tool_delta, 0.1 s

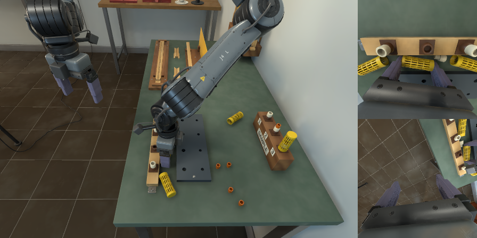R -273 355 448, 0 100 0, 95 0 -31, 94. L -21 558 379, 0 100 0, 17 -1 99, 72. Base. Camera 576, 2 71 70, 100 -3 0

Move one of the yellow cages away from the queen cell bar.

R500500500 L500500501500500500489 B500500500
